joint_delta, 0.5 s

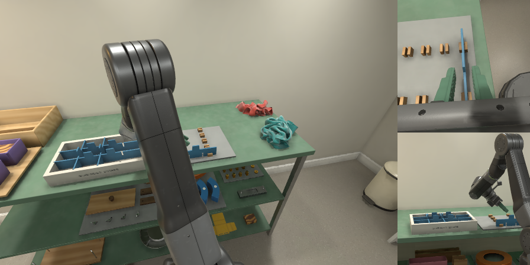R joints -35 36 92 -45 77 -50, 536 90 114, 19 -70 -69, -96 -26 0, 24. Torso joints 416. Base. Camera -81 5 595, 82 4 -58, 5 -100 0

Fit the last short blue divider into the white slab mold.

R525514523474464518500
